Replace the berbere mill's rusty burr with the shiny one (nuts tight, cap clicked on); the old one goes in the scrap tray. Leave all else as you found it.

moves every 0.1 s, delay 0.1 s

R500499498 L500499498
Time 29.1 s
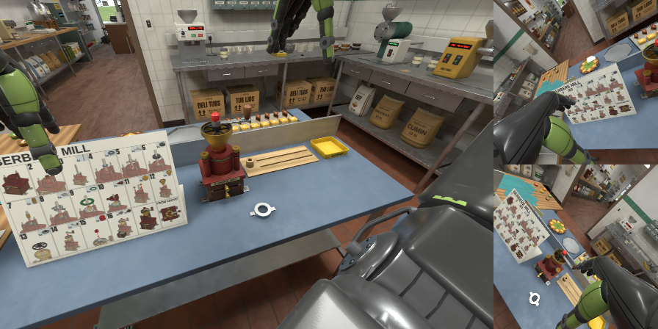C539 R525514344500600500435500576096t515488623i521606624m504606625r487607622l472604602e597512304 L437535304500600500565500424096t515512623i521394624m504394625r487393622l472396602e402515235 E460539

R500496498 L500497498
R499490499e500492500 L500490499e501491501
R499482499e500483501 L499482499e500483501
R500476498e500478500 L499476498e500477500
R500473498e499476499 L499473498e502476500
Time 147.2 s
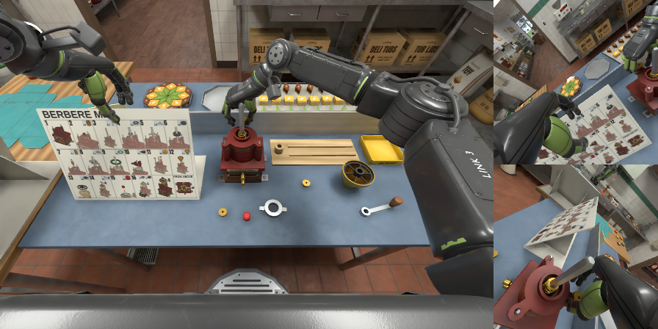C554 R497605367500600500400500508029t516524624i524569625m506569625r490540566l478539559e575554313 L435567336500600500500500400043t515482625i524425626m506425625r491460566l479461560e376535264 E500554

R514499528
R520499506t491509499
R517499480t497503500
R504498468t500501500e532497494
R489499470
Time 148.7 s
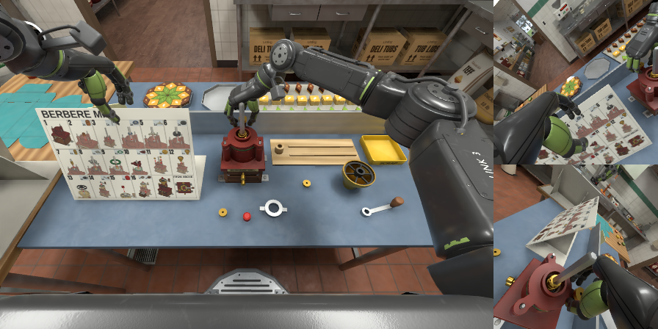C555 R499605364500600500400500508029t515525624i524569625m506570625r490540566l478539559e578554312 L435567335500600500500500400043t515482625i524425626m506425625r491460566l479461560e376535264 E500554

R498500529
R514500527
R520499506t492509499
R517499481t498504500
R504498472t500501500
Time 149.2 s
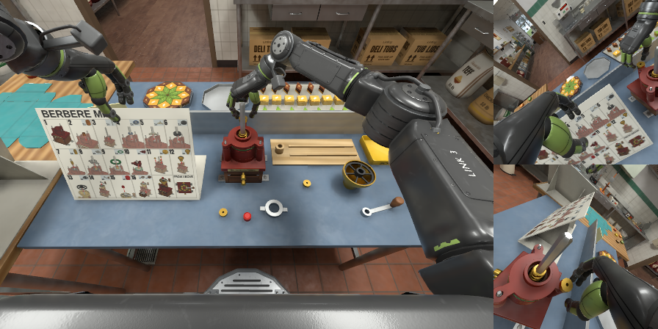C555 R503605372500600500400500508030t514525624i524570626m506569625r490540566l478539559e570555313 L435568336500600500500500400043t515482625i524425626m506425625r491460566l479461560e377535263 E500554

R491498476e509496498
R492499493i500497500
R499499510
R501500510
hold
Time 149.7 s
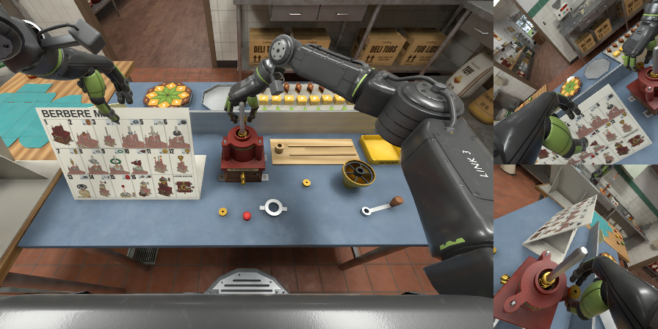C555 R500605369500600500400500508029t515525624i524569626m506569625r490540566l478539559e574554313 L435567336500600500500500400043t515482625i524425626m506425625r491460566l479461560e376535264 E500554

hold
R502498498
Rt500504500i500494500m500495500
hold
Rt500504500i500494500
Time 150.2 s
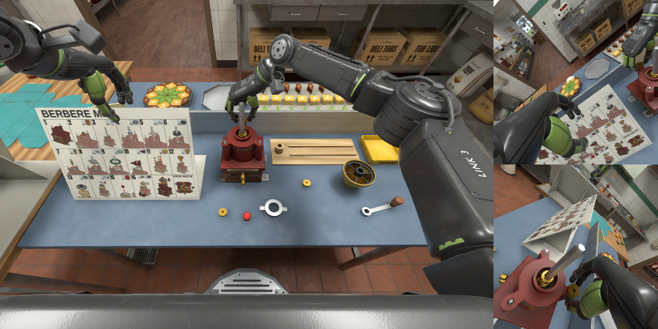C555 R500605369500600500400500508025t515526624i524566626m506567625r490540566l478539559e573554313 L435567336500600500500500400043t515482625i524425626m506425625r491460566l479461560e376535264 E500554

Rt500499500i500493500m500495500
Rt500503499i499497499m500499500
Rt501509498i499496498m500497499r500500498l501500499
Rt501516496i498495498m500496498r500500497l501500497
Rt501516496i499494498m500495498
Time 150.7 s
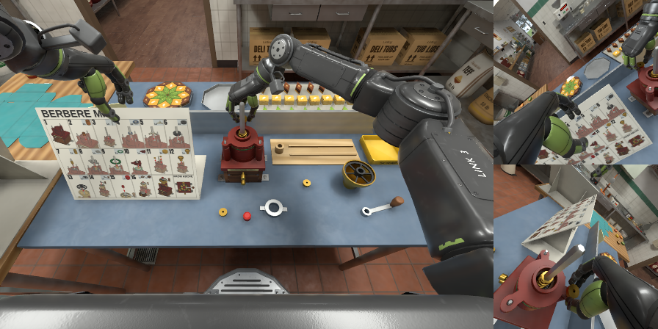C555 R500605369500600500400500508021t515527624i524562625m506564625r490540565l479539559e573554313 L435567336500600500500500400043t515482625i524425626m506425625r491460566l479461560e376535264 E500554

Ri499492498m499494498r500500497
Rm499493497r500500497l501500498
Rl501501498
R501498499r500500497l500501498
R501497499t501515496m500494498l500500498
R501496499r500501497l500500498
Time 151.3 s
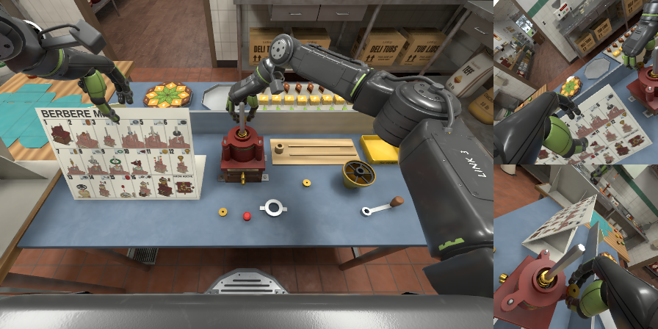C555 R500605369500600500400500508019t515528624i524562626m506564625r490540560l479540554e573554313 L435567336500600500500500400043t515482625i524425626m506425625r491460566l479461560e376535264 E500554

R501495499
R501495499
Rr499501498l500501499
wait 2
R501498499t500507499i499496499m500497499
R501500499t500501500i499500500m500499500r501500501l500499501
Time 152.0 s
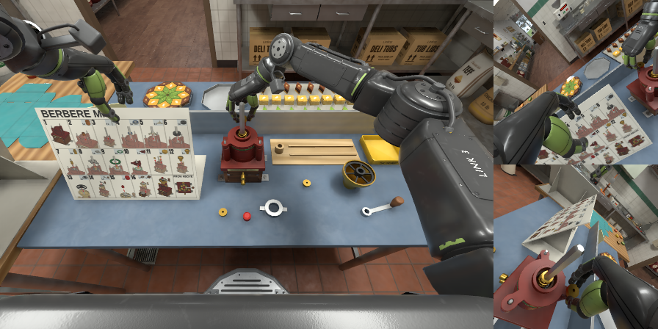C555 R500604369500600500400500508019t515529624i525562626m506564625r490542556l478541552e574554312 L435567336500600500500500400043t515482625i524425626m506425625r491460566l479461560e376535264 E500554

R501500499t500498500i500502500m500502500
Rt500496500i500504500m500505500
Ri500504500
hold
Rt500500499i500504500r500498503l501500502
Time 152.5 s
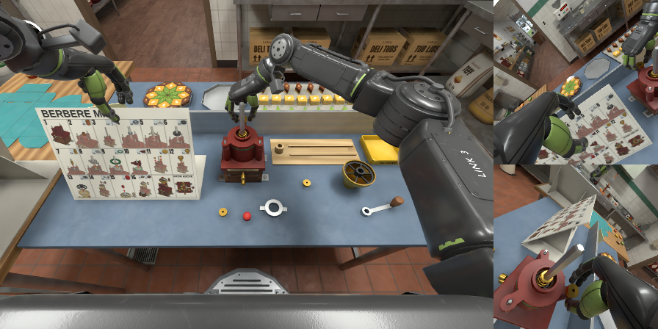C555 R500605369500600500400500508028t515524625i524567626m506569626r491542557l478540553e573554313 L435567336500600500500500400043t515482625i524425626m506425625r491460566l479461560e376535264 E500554

Rt500501500r500497503l500500503
Ri500501500r499499506l500499503
Ri499500499l500500502
R501500499r500500503l500500502
R502500499r500500502
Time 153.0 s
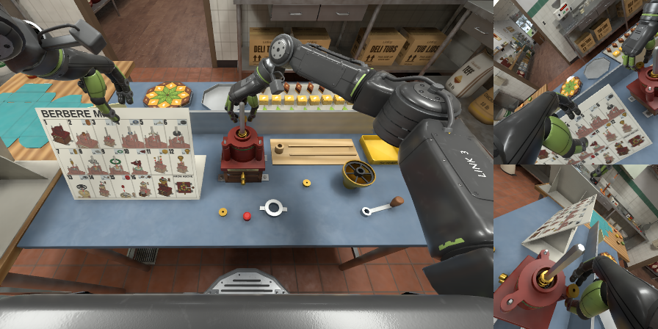C555 R500605369500600500400500508029t515525625i524569625m506569626r490540563l478540556e573554313 L435567336500600500500500400043t515482625i524425626m506425625r491460566l479461560e376535264 E500554

Rr500500502l500500502
hold
hold
R499499486l501500501
R496499477
R491498495
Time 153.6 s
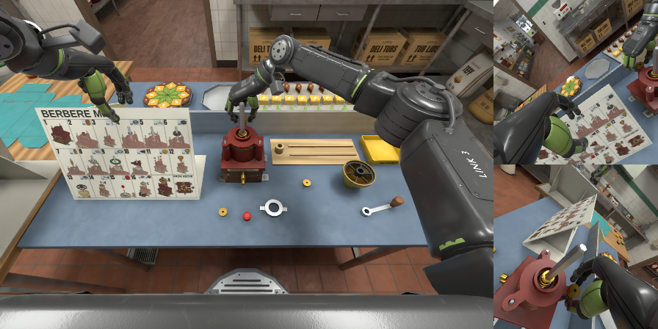C555 R500605367500600500400500508029t515525625i523569625m506569626r490540565l478540558e575555312 L435567336500600500500500400043t515482625i524425626m506425625r491460566l479461560e376535264 E500554

R489498519l500499501
R499499528
R514499526t495504499
R519500505t493508498e509499499
R517500480t498503499e534497495
